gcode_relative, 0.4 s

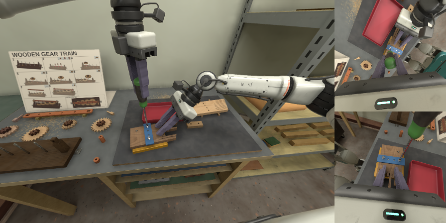R 458 -57 62, 0 65 -76, 100 1 0, 30. L 490 -10 231, 0 0 -100, -83 -55 0, 31. Base. Camera 150 -19 425, 74 -17 -65, -23 -97 0

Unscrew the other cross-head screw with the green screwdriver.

T1 G91 G1 X0.0 Y0.0 Z0.0 A0.0 B0.0 C0.0 S30.0
T2 G91 G1 X0.4 Y0.8 Z3.5 A0.0 B0.0 C0.6 S0.0
